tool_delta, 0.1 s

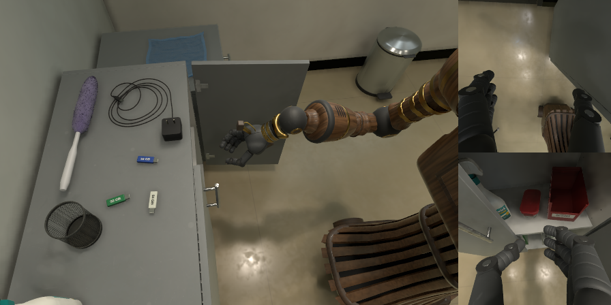R 0 770 450, -74 67 -6, -8 0 100, 31, tips 0 -25 145, 23 23 146, 0 23 147, -23 23 146. L -71 760 -198, 0 100 0, -9 0 100, 126, tips 0 76 145, 23 -74 147, 0 -74 147, -23 -74 147. Camera 1006, 0 86 51, 100 0 0

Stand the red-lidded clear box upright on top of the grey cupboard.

R486500513500500500499t500500500i500501500m500500500r500499500 L500501519
